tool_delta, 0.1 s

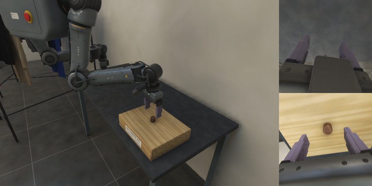R 70 496 714, 4 100 3, -55 0 84, 83. L -285 535 1277, -1 100 5, 31 5 -95, 72. Base. Camera 1402, 0 48 88, 100 -1 0

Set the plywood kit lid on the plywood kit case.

R507494480499492500504 L500500500500500500509 B500500500
